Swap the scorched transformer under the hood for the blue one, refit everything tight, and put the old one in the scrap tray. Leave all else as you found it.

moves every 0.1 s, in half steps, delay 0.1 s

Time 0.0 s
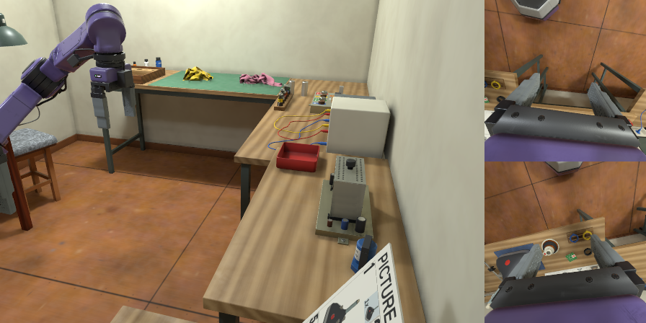C523 R417564347500600500531500595094e341546346 L426566467500600500531500595094e363549509

hold
R500494500e500496500 L500494500
R500482500e500482500 L500482500e500482500
R500464500e500466500 L500464500e500464500
R500448500e506460501 L498448499e499450497
R500434500e517468506 L498434499e497440493
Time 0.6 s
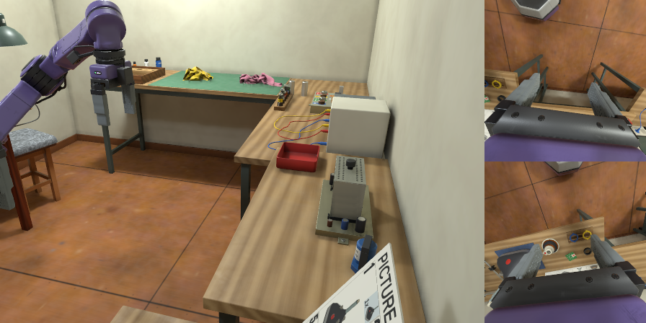C523 R417560347500600500531500595094e342541346 L426562467500600500531500595094e363543508

R500438500e513462506 L498436499e499440495
R500442500e510458503 L500442500e499444497
R500448500e502452501 L500448500e500448500
R500450500e498446499 L500450500e501450503
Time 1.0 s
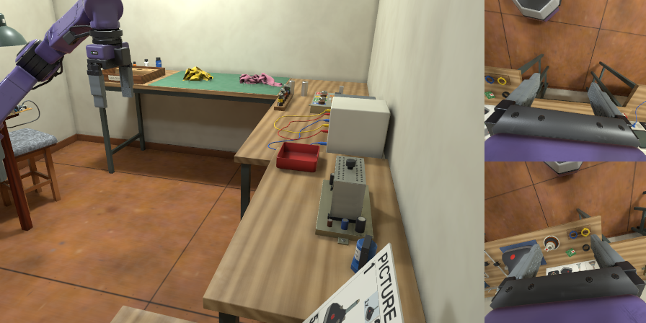C523 R417548347500600500531500595094e344534346 L426550467500600500531500595094e363533508

R500460500e484428495 L500460500e502456508
R499476497e483442494 L500476500e502472508
hold
R500498500
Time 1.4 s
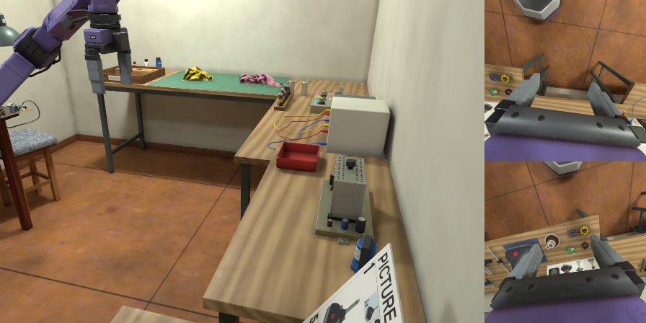C523 R417543347500600500531500595094e341525346 L426545467500600500531500595094e363528509

hold
R500498500
hold
hold
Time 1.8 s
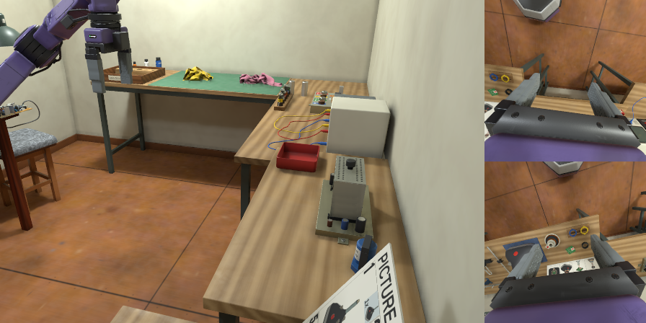C523 R417543347500600500531500595094e341525346 L426545467500600500531500595094e363528508

B501500504
B504500512
B507500522
L501502503 B510500531
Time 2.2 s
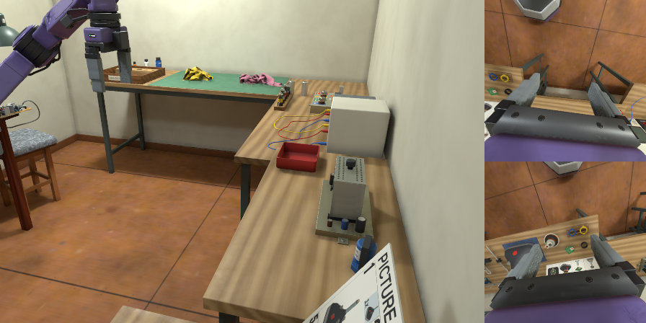C523 R420543350500600500528500596094e345525347 L425545471500600500528500596094e361528510

R502500504 B512500539
B515501547
R501500503 L499498502 B517501555
B520501561
